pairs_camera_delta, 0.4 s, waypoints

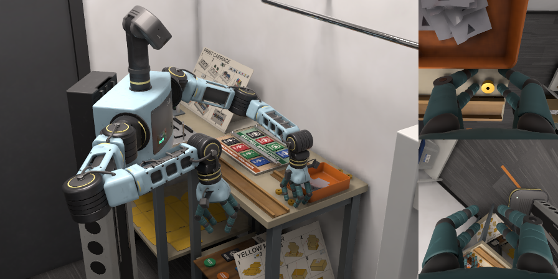R 28 220 1431, 19 90 39, -95 7 29, 30, tips 19 -23 131, 19 23 131, -19 23 131, -19 -23 131. L 295 203 1879, 1 90 44, 51 37 -77, 32, tips 18 24 131, 19 -24 131, -19 -24 131, -19 24 131. Base. Camera 1018, -2 -90 -44

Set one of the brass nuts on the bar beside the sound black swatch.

R: position x=+0 y=+0 z=+0 grip=+1 thumb thumb_x=+0 thumb_y=+0 thumb_z=+0 index index_x=+0 index_y=+1 index_z=+1 middle middle_x=+0 middle_y=+0 middle_z=+0 ring ring_x=+0 ring_y=-1 ring_z=-1 | L: position x=+0 y=+0 z=+0 grip=-11 thumb thumb_x=+0 thumb_y=-6 thumb_z=+0 index index_x=+0 index_y=+7 index_z=+0 middle middle_x=+0 middle_y=+8 middle_z=+0 ring ring_x=+0 ring_y=-7 ring_z=+0 | base forward=+0 left=+0 turn_left=+0.0
